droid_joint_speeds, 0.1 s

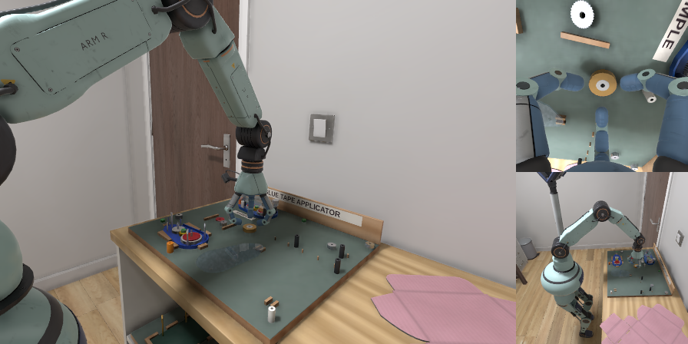R joints -9 43 91 -1 41 27, 534 86 42, -1 0 -100, 95 -31 -1, 48, tips 0 -32 133, 28 16 133, -28 16 133. Torso joints 303. Base. Camera 15 -418 357, 72 66 -23, 68 -73 4

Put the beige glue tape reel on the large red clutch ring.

[0.00, 0.01, 0.01, 0.00, -0.02, 0.00, 0.67, 0.000, 0.000, 0.000, -0.011, -0.011, 0.001, 0.011, -0.001, 0.001, 0.000, 0.000, 0.000, 0.00]
